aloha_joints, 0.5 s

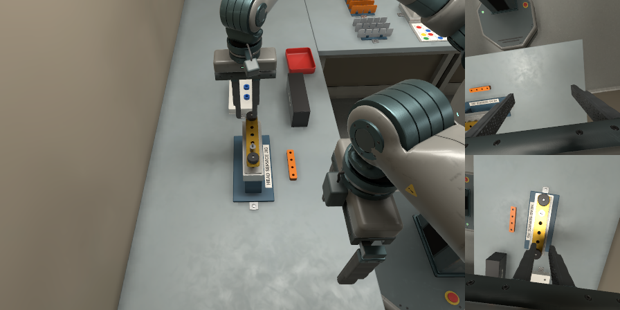R joints 118 18 -111 83 -62 83 -32, 648 -74 185, 0 -1 -100, 100 0 0, 28. L joints 125 51 -100 113 117 -97 62, 504 274 247, 0 0 -100, 0 100 0, 128. Torso joints 552. Base. Camera 647 477 729, 5 -61 -79, -100 -1 -5
[2.179, 0.887, -1.752, 1.969, 2.033, -1.696, 1.077, 1.00, 2.066, 0.315, -1.946, 1.452, -1.078, 1.444, -0.555, 0.22, 0.552, 0.000, 0.000, 0.000]

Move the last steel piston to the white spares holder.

[2.179, 0.885, -1.752, 1.970, 2.033, -1.695, 1.079, 1.00, 2.012, 0.173, -1.944, 1.432, -1.091, 1.368, -0.444, 0.22, 0.552, 0.000, 0.000, 0.000]
